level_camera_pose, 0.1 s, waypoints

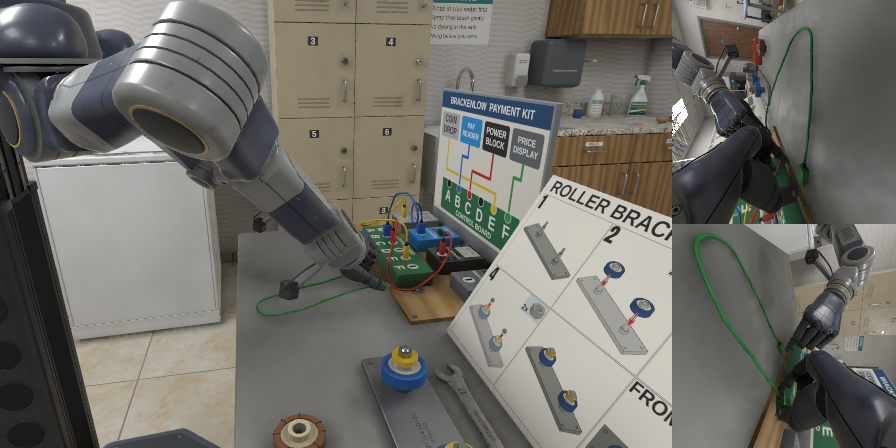R 69 379 706, 61 75 25, -32 -6 95, 5, tips 7 32 124, 17 60 126, 6 45 63, -10 43 56, -22 42 51. L 24 387 825, 72 69 9, -12 0 99, 19, tips 15 -23 125, 15 -70 125, 7 -44 74, -10 -41 66, -22 -39 60. Base. Camera 426, 0 35 94, 100 0 0
R517595426561575525468494595005t500500500i500500500m500500500r500500500l500500500 L506597456572569509488500599019t500500500i500500500m500500500r500500500l500500500 B500500500

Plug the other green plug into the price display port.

R517595426561575525468494595000t504512497i501487495 L506598456572568514480501598020t500501499l501500499
